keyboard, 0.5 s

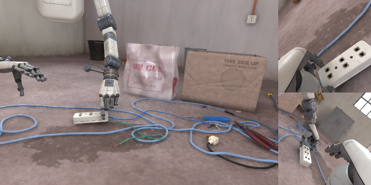R -407 208 749, 58 80 -15, 80 -60 -9, 96, tips 15 -12 123, 21 106 124, 4 106 125, -13 107 122, -28 104 102. L -118 296 729, 1 100 -9, -5 9 99, 25, tips 15 -23 124, 15 -81 125, 6 -45 63, -10 -42 56, -22 -42 51. Camera 329, 2 26 96, 100 -7 0

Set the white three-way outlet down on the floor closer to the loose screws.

L> d3 r18 x16
